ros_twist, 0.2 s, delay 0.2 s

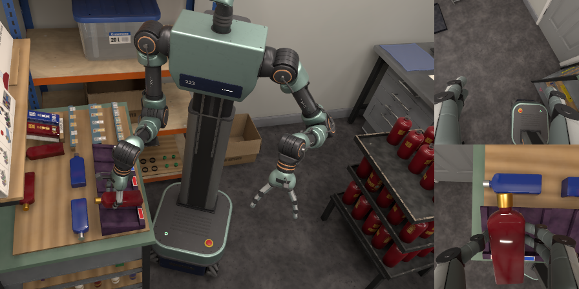R 448 -260 140, 12 -21 -97, -85 -52 0, 52, tips 0 -34 145, 12 35 146, -12 35 146. L 421 311 252, 43 0 -90, 0 -100 0, 126, tips 0 75 145, 12 -74 147, -12 -74 147. Base. Camera 1253 112 1331, -71 -3 -71, -17 98 13

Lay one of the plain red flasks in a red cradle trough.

right_twist: {linear: {x: 0.004, y: -0.002, z: -0.004}, angular: {x: -0.02, y: -0.01, z: -0.03}}
right_gripper: {position: 0.037}
right_thumb: {thumb_x: 0.000, thumb_y: 0.000, thumb_z: 0.000}
right_index: {index_x: 0.000, index_y: 0.000, index_z: 0.000}
right_middle: {middle_x: 0.000, middle_y: 0.000, middle_z: 0.000}
left_twist: {linear: {x: 0.000, y: -0.005, z: 0.002}, angular: {x: 0.00, y: 0.00, z: 0.00}}
left_gripper: {position: 0.126}
left_thumb: {thumb_x: 0.000, thumb_y: 0.000, thumb_z: 0.000}
left_index: {index_x: 0.000, index_y: 0.000, index_z: 0.000}
left_middle: {middle_x: 0.000, middle_y: 0.000, middle_z: 0.000}
cmd_vel: {linear: {x: 0.000, y: 0.000}, angular: {z: 0.00}}
